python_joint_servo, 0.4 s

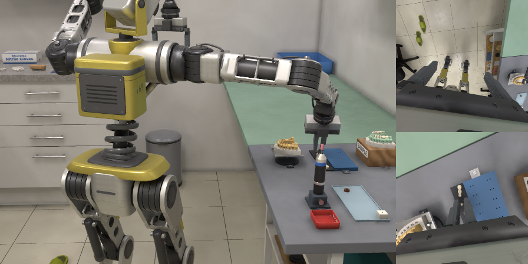R joints 93 99 -117 91 -82 48 -24, 350 -558 37, 34 7 -94, 20 -98 -1, 11. L joints 122 12 -96 86 121 -93 73, 403 -3 334, 0 0 -100, 0 -100 0, 110. Torso joints 416. Base. Camera -1240 -626 612, 90 29 -32, 30 -95 0
right.servo_j([1.625, 1.730, -2.036, 1.594, -1.434, 0.835, -0.411])
right.gripper.move(0.011)
left.servo_j([2.135, 0.214, -1.681, 1.493, 2.117, -1.629, 1.266])
left.gripper.move(0.110)
torso.move(0.416)
base.move(0.000, 0.000, 0.000)

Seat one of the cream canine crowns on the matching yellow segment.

right.servo_j([1.602, 1.710, -2.065, 1.589, -1.427, 0.781, -0.407])
